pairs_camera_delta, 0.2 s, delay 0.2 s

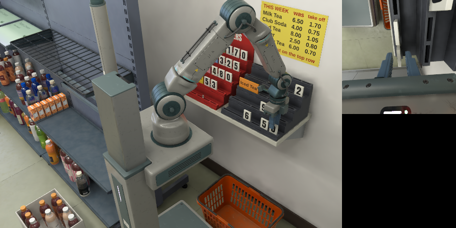R 444 44 1498, 7 81 58, 74 -44 52, 25. Base. Camera 1016, -7 -81 -58

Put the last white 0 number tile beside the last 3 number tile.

position x=+0 y=+4 z=+3 rotation rx=+0.0 ry=+0.1 rz=-0.1 | base forward=+0 left=+0 turn_left=+0.0
